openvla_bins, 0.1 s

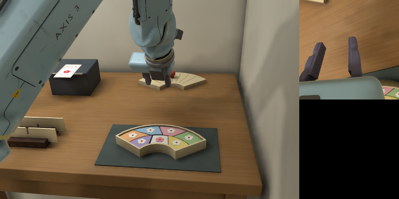R 42 -47 787, 19 56 81, 95 11 -30, 42. Camera 403, -5 -88 -47

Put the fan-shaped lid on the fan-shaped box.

133 118 145 130 112 119 149
